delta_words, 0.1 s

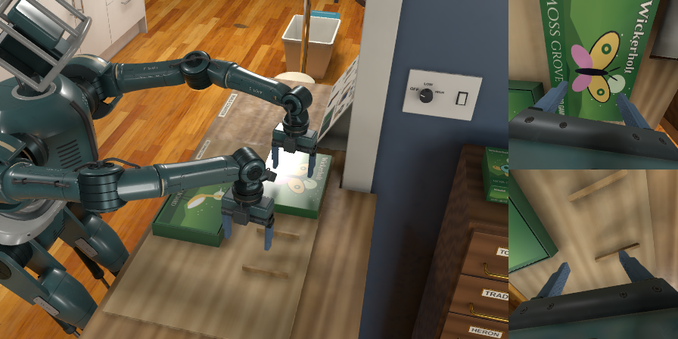R -3 908 990, 1 100 0, 92 -1 -39, 90. L 118 906 1272, 0 100 0, 92 0 -39, 90. Base. Camera 992, 1 58 81, 100 -1 0

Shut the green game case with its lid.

R away 1 tipaway 0 L right 1 down 1 away 2 tipaway 0 B502524527
